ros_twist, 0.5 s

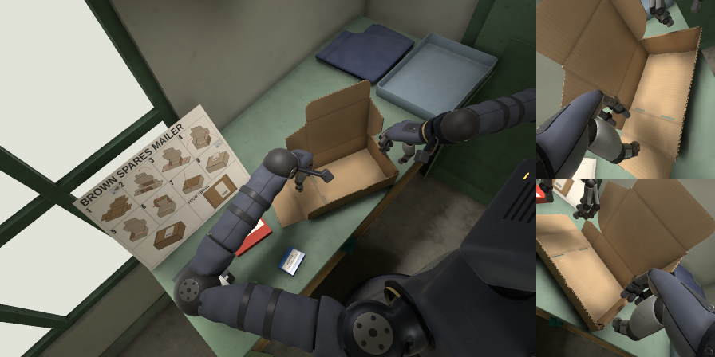R 422 -118 928, 1 3 -100, 94 33 2, 35, tips 15 22 124, 21 72 125, 4 73 126, -12 74 122, -27 75 110. L 482 136 922, -7 7 -100, -68 73 10, 52, tips 16 -18 125, 21 -75 125, 4 -96 126, -12 -74 122, -28 -77 109. Camera 69 321 1712, 51 -11 -86, -43 -89 -14

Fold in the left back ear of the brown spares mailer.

right_twist: {linear: {x: -0.034, y: 0.146, z: -0.022}, angular: {x: -0.09, y: 0.35, z: -0.64}}
right_gripper: {position: 0.037}
right_thumb: {thumb_x: 0.000, thumb_y: 0.000, thumb_z: 0.000}
right_index: {index_x: 0.000, index_y: 0.000, index_z: 0.000}
right_middle: {middle_x: 0.000, middle_y: 0.000, middle_z: 0.000}
right_ring: {ring_x: 0.000, ring_y: 0.000, ring_z: 0.000}
right_little: {little_x: 0.000, little_y: 0.000, little_z: 0.000}
left_twist: {linear: {x: 0.115, y: 0.198, z: -0.072}, angular: {x: -0.02, y: -0.02, z: -0.57}}
left_gripper: {position: 0.046}
left_thumb: {thumb_x: 0.000, thumb_y: 0.000, thumb_z: 0.000}
left_index: {index_x: 0.000, index_y: 0.000, index_z: 0.000}
left_middle: {middle_x: 0.000, middle_y: 0.021, middle_z: 0.000}
left_ring: {ring_x: 0.000, ring_y: 0.000, ring_z: 0.000}
left_little: {little_x: 0.000, little_y: -0.002, little_z: -0.001}
